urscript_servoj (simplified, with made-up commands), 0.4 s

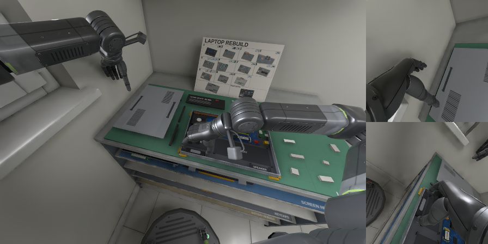R joints 97 63 -92 136 81 -52 12, 352 -121 45, 0 0 -100, 44 90 0, 51, tips 15 2 124, 15 91 125, 6 45 64, -10 42 57, -22 41 51. L joints 120 19 -108 71 78 -79 77, 657 132 172, 0 0 -100, -91 -42 0, 96, tips 15 12 123, 21 -106 124, 4 -106 125, -13 -107 122, -28 -104 102. Torso joints 214. Base. Head -11 41. Camera 135 -18 458, 65 -15 -75, -20 -98 2
right: servoj([1.6978, 1.0931, -1.6100, 2.3767, 1.4208, -0.9093, 0.2123])
right: rq_move(119)
right: set_thumb([0.015, 0.002, 0.124])
right: set_index([0.015, 0.091, 0.125])
right: set_middle([0.006, 0.045, 0.064])
right: set_ring([-0.010, 0.042, 0.057])
right: set_little([-0.022, 0.041, 0.051])
left: servoj([2.0954, 0.3378, -1.8771, 1.2322, 1.3608, -1.3734, 1.3379])
left: rq_move(0)
left: set_thumb([0.015, 0.012, 0.123])
left: set_index([0.021, -0.106, 0.124])
left: set_middle([0.004, -0.106, 0.125])
left: set_ring([-0.013, -0.107, 0.122])
left: set_little([-0.028, -0.104, 0.102])
set_torso([0.214])
set_base([0.000, 0.000, 0.0000])
set_head([-0.1992, 0.7219])

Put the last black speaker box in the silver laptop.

right: servoj([1.7346, 1.0920, -1.5759, 2.3774, 1.4834, -0.9437, 0.2091])
right: rq_move(111)
right: set_thumb([0.015, 0.000, 0.124])
right: set_index([0.015, 0.094, 0.125])
right: set_middle([0.006, 0.044, 0.073])
right: set_ring([-0.010, 0.040, 0.064])
right: set_little([-0.022, 0.040, 0.057])
set_base([0.000, 0.000, -0.0003])
